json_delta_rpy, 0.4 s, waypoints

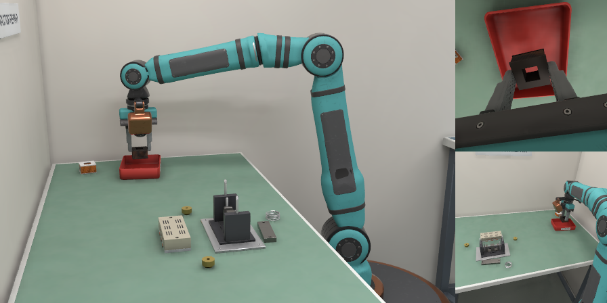R 699 -118 941, 0 0 -100, -100 -8 0, 47. Camera 649 1530 1359, -13 -96 -26, -99 14 0

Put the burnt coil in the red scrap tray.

{"arm": {"position": {"x": -0.1, "y": -0.5, "z": -26.7}, "rotation": {"roll": 0.1, "pitch": 0.0, "yaw": 0.1}, "grip": 0.36}}
